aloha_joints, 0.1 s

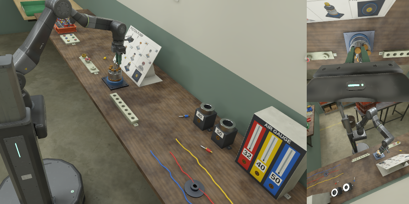R joints 65 52 56 0 73 13, 265 -607 149, 0 0 -100, -98 -21 0, 19. Torso joints 493. Base. Camera -1176 -236 911, 74 -33 -58, -35 -93 8
[1.142, 0.903, 0.971, 0.000, 1.266, 0.220, 0.18, 0.493, 0.000, 0.000, 0.000]

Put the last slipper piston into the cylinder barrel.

[1.143, 0.916, 0.975, 0.000, 1.251, 0.220, 0.29, 0.493, 0.000, 0.000, 0.000]
